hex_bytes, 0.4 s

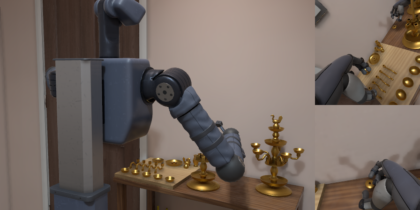R 334 438 1505, -30 81 50, 85 0 52, 21, tips 17 22 107, 17 72 108, 6 44 74, -10 40 66, -21 39 60. L -85 285 1542, 0 100 0, -84 0 -54, 47, tips 15 -16 124, 24 -78 126, 7 -77 125, -10 -40 66, -22 -39 59. Base. Camera 529, 0 12 99, 100 0 0

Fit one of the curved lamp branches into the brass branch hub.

7488F698A744851918DE180D82F8048147AE7FF80080080080080080080080080080080080080080080082B800800800800800800800800800800800800800800800800800800
